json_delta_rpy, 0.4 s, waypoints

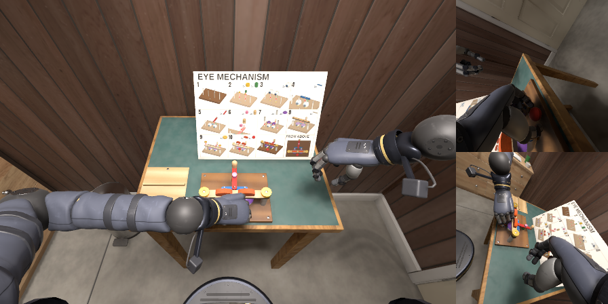R 386 -247 1034, 0 0 -100, 51 86 0, 23, tips 15 28 124, 24 66 125, 6 66 125, -10 40 66, -22 39 60. L 354 -18 894, 47 0 -88, 1 100 0, 23, tips 15 -20 124, 15 -74 126, 6 -43 73, -10 -40 65, -21 -39 59. Base. Head 0 52. Camera 125 0 1474, 61 0 -79, 0 -100 0

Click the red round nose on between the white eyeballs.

{"right": {"position": {"x": -0.2, "y": 0.1, "z": 0.2}, "grip": 0.25, "thumb": {"thumb_x": -0.1, "thumb_y": 0.1, "thumb_z": 0.0}, "index": {"index_x": 0.0, "index_y": -0.6, "index_z": 0.0}, "middle": {"middle_x": 0.0, "middle_y": -0.1, "middle_z": 0.0}, "ring": {"ring_x": 0.0, "ring_y": 0.0, "ring_z": 0.1}, "little": {"little_x": 0.1, "little_y": 0.0, "little_z": 0.1}}, "left": {"position": {"x": -1.5, "y": 2.6, "z": 24.4}, "thumb": {"thumb_x": 0.0, "thumb_y": -0.7, "thumb_z": 0.0}, "index": {"index_x": 0.2, "index_y": 1.1, "index_z": 0.0}, "middle": {"middle_x": 0.0, "middle_y": -0.1, "middle_z": 0.2}, "ring": {"ring_x": 0.0, "ring_y": 0.1, "ring_z": 0.6}, "little": {"little_x": 0.1, "little_y": -0.1, "little_z": 0.4}}, "head": {"pan": -0.1, "tilt": -0.1}}
